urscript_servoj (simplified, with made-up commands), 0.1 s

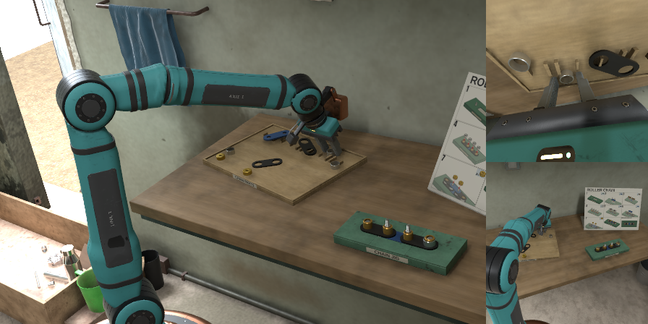R joints 16 -3 112 13 48 -30, 685 -138 889, 41 5 -91, -13 99 0, 35. Camera -495 -1451 1809, 49 74 -46, 78 -61 -14
servoj([0.2762, -0.0455, 1.9595, 0.2240, 0.8380, -0.5211])
rq_move(173)

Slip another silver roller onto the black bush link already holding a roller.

servoj([0.2773, -0.0450, 1.9595, 0.2246, 0.8389, -0.5222])
rq_move(254)
